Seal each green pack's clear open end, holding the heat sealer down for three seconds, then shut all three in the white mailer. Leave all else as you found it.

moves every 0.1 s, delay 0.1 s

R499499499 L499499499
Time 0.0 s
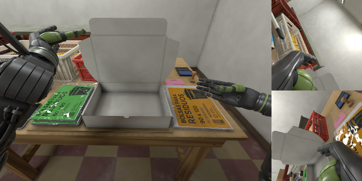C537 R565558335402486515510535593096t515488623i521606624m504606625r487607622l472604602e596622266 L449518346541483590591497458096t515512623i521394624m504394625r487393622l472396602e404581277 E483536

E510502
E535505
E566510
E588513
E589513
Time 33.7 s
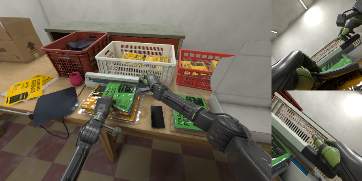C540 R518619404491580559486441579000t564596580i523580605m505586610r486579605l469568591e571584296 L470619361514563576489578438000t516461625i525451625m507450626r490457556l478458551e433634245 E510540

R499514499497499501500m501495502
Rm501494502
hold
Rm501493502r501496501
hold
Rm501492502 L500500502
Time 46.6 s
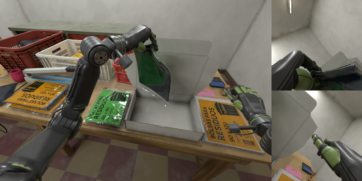C540 R607596341512568572511427567000t564596580i523580605m505584611r486578606l469568591e636566224 L518543359562561549452579462000t514461625i525451625m507451626r490457556l478458551e438595309 E510540

hold
hold
hold
hold
hold
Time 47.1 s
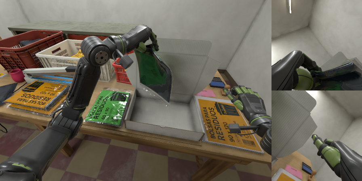C540 R607597341512568572511427567000t564596580i523580605m505584611r486578606l469568591e635566224 L519543359562562549452579462000t514461625i525451625m507451626r490457556l478458551e438595309 E510540

hold
hold
hold
hold
hold
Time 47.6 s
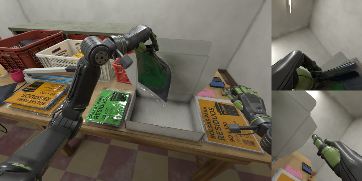C540 R607597341512568572511427567000t564596580i523580605m505584611r486578606l469568591e635566224 L519543359562562549452579462000t514462625i525451625m507451626r490457556l478458551e438595309 E510540

hold
hold
hold
hold
hold
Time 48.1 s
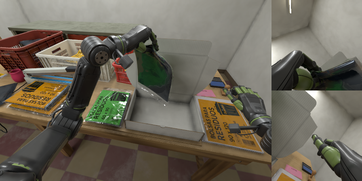C540 R607597341512568572511427567000t564596580i523580605m505584611r486578606l469568591e635566224 L519543359562562549452579462000t514462625i525451625m507451626r490457556l478458551e438595309 E510540

hold
Li497506498
hold
hold
hold
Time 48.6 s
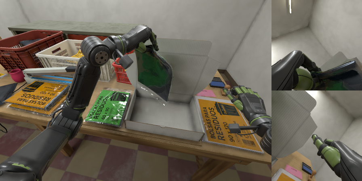C540 R607597341512568572511427567000t564596580i523580605m505584611r486578606l469568591e635566224 L519543359562562549452579462000t514462625i524451625m507450626r490457556l478458551e438595309 E510540

Li498507497
hold
hold
hold
hold
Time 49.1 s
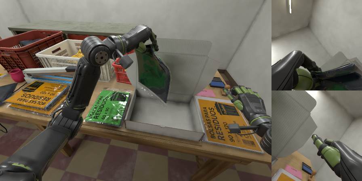C540 R607597341512568572511427567000t564596580i523580605m505584611r486578606l469568591e635566224 L519543359562562549452579462000t514462625i524452625m507450626r490457556l478458551e438595309 E510540

hold
hold
hold
hold
Lt503484495
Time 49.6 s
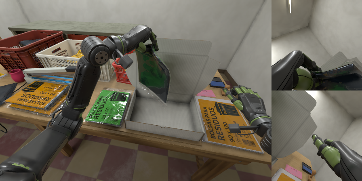C540 R607597341512568572511427567000t564596580i523580605m505584611r486578606l469568591e635566224 L519543359562562549452579462000t513462625i524452625m507450626r490457556l478458551e438595309 E510540

hold
hold
hold
hold
L504501498500503500500
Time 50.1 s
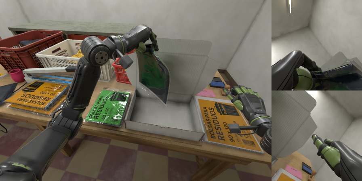C540 R607597341512568572511427567000t564596580i523580605m505584611r486578606l469568591e635566224 L519543359562562549452579462000t513462625i524452625m507450627r490457556l478458551e438595309 E510540

L512503498500508499500
L522507498501514498500
L530511497501519498500
L535513496501521498500
L538513496501523497500e517495504
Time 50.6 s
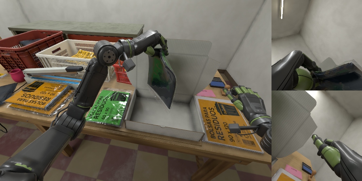C540 R607597341512568572511427567000t564596580i523580605m505584611r486578606l469568591e635566224 L530548358573560534446580474000t513462625i524452625m507450627r490457556l478458551e441595309 E510540

L538514496501524497500e515488507
L537516496501524498500e522486507
L535517496501523498500e534489504
L534520495501521499500
L529524495501518500500
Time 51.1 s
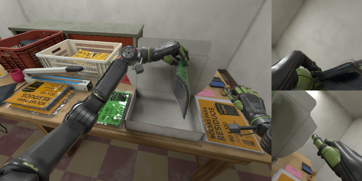C541 R607597341512568572511427567000t564596580i523580605m505584611r486578606l469568591e635566223 L551558356582557500443582499000t514462625i524452625m507450627r490457556l478458551e453590312 E510540

L523526495501514500500e528490499
L512530496500509501500e513495500
L500531499501504502500e502503499
L488532502501501503500
L479531503501500504500
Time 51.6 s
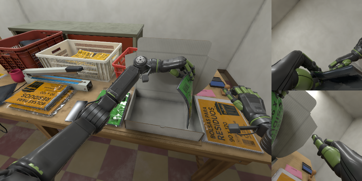C541 R606597340512568572511427567000t564596580i523580605m505584611r486578606l469568591e635566223 L559574354580559485442581511000t513462625i524452625m507450627r490457556l478458551e464587312 E510540

L472531505501500505500
L468530505501500506500
L466531506501500507500
L466531506502500508500
L467530506502500508500
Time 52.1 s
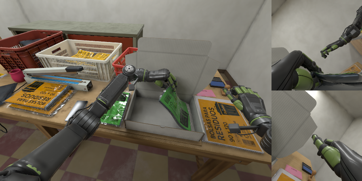C541 R607597341512568572511427567000t564596580i523580605m505584611r486578606l469568591e635566223 L543592357573567487434574512000t513462625i524452625m507450626r490457556l478458551e454594310 E510540

L468530505501501508500
L470530505502500509500
L472529505502500510500
L474528504502500511500
L476527504502500512500
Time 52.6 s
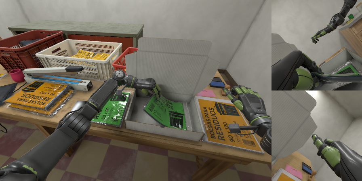C541 R607597341512568572511427567000t564596580i523580605m505584611r486578606l469568591e635566223 L527609360561579489422562514000t513462625i524452625m507450626r490457556l478458551e445597308 E510540

L479526503503500514500
L482525503503500515500
L487522502503500516500
L492518501504500517500
L495512500503500513500
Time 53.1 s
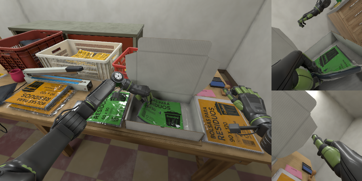C541 R607597341512568572511427567000t564596580i523580605m505584611r486578606l469568591e635566223 L517624362537593493409537517000t513462625i524452625m507450626r490457556l478458551e441595309 E510540

L497507499502500509500
L498503499
L499499499501500501500
hold
L499499499
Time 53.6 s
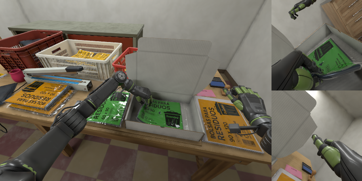C541 R607597341512568572511427567000t564596580i523580605m505584611r486578606l469568591e635566223 L516627362526596495405526518000t514462625i525451625m507450626r490457556l478458551e441593310 E510540

hold
Lt502486495i498506498m498507496
Lt501498498i500494501m499494499r500501502l500501501
Lt500517500i500477502m500476500r500501503l501501503
Lt500528500i499468500m500473500r500501506l501502507
Lt500530500i499474500m500473500r500501505
Lt500523498i499483498
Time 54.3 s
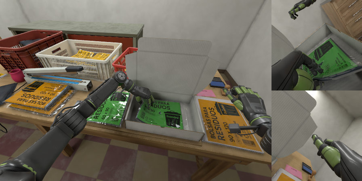C541 R607597341512568572511427567000t564596580i523580605m505584611r486578606l469568591e635566223 L516628362526596495405526518027t515474625i525433628m507431626r490458559l479460554e441593310 E510540

Lt501514497r500500502
Li500497499r500500502l500500502
Lt500503499r500500502
Lt500499500r500500502
Lt499496501
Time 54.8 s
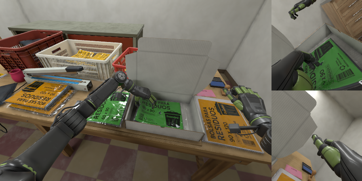C541 R607597341512568572511427567000t564596580i523580605m505584611r486578606l469568591e635566223 L516627362526596495405526518067t516499622i524417626m506417626r490459564l479461559e441593310 E510540

L499498499t500495501r500501501
Lt499494501r500501501
L499498500500500501500t500494501
L499498500
L499498499t500496500
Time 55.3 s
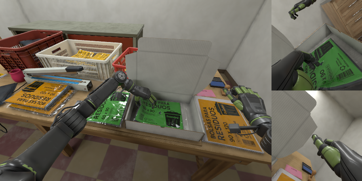C540 R607597341512568572511427567000t564596580i523580605m505584611r486578606l469568591e635566223 L516627362525597495405526518061t515493624i524417626m506417626r490460566l479461560e441593310 E510540

L498498499t500496500
L497496499
L496493500
L493489500500499499500
L489484499500497497500
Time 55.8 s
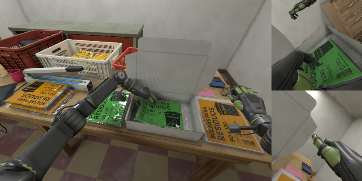C541 R607597341512568572511427567000t564596580i523580605m505584611r486578606l469568591e635566223 L515626362525597495405525518057t515488624i524417626m506417625r490460566l479461560e441593310 E510540

L484475497500492494500
L481467495499487491500t499500501e465506489
L478463493499483488500t500501501e459509484
R498499499 L477463493499481486500t500502500e459512478
R495499499 L479469492499479485500e463514475
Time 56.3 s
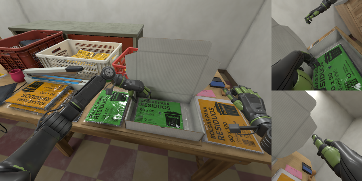C541 R607597340512568572511427567000t564596580i523580605m505584611r486578606l469568591e635566223 L507612361538593501407538500057t515488625i524417626m506417625r490460566l479461560e426595306 E510540

R488500500499498500500 L481477493498479486500e466513473
R475502501498496500500 L482485494498479487500
R462502501498494499500 L482490494498479487500
R452503501498493499500 L482492493497478487500
R448503502497492500500 L483491493497478487500
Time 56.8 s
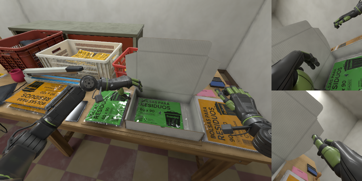C540 R597598341508570571507428569000t564596580i523580605m505584611r486578606l469568591e635569227 L498600358556581518427558465058t515490624i524417626m506417625r490460566l479461560e407602291 E510540

R446504502497492500500 L484491493497478487500
R446504501497492499500e490515532 L485491492497479487500
R447504501497492499500e488514533 L485490492498479487500
R446504502497492500500e485516535 L484490493498478487500
R447504502497492500500e483515535 L484491494497478487500
